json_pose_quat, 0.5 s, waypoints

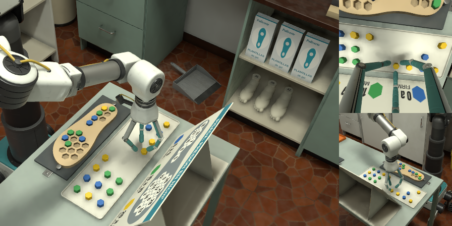R 547 -7 39, 0 0 -100, 40 91 0, 31, tips 0 -22 199, 19 11 199, -19 11 199. Camera 980 -755 1143, -29 61 -74, 86 51 9
{"arm": {"position": [0.547, -0.007, 0.039], "rotation": [0.002, -0.207, -0.978, 0.001], "gripper": 0.031, "thumb": [0.000, -0.022, 0.199], "index": [0.019, 0.011, 0.199], "middle": [-0.019, 0.011, 0.199]}}

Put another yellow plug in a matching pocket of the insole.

{"arm": {"position": [0.555, -0.004, 0.035], "rotation": [-0.001, -0.221, -0.975, 0.003]}}
